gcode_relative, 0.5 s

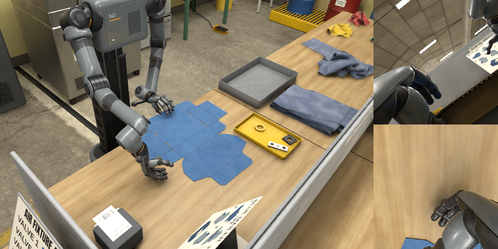R 705 -250 882, 54 76 -37, -21 -30 -93, 48, tips 17 15 123, 26 79 125, 6 79 125, -15 79 121. L 383 24 830, 87 0 -50, -50 0 -87, 36, tips 17 -21 124, 26 -73 125, 6 -73 125, -15 -73 121. Base. Camera 1296 -775 1804, -52 55 -65, 69 72 5

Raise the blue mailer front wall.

T1 G91 G1 X0.0 Y0.0 Z0.0 A0.0 B0.0 C0.0 S47.7
T2 G91 G1 X-0.9 Y0.0 Z1.1 A0.0 B0.0 C0.0 S25.3
T2 M100 (thumb) 0.1 -4.8 0.0
T2 M100 (index) -1.3 5.9 0.0
T2 M100 (middle) 0.0 5.1 -0.1
T2 M100 (ring) 0.1 5.4 0.0
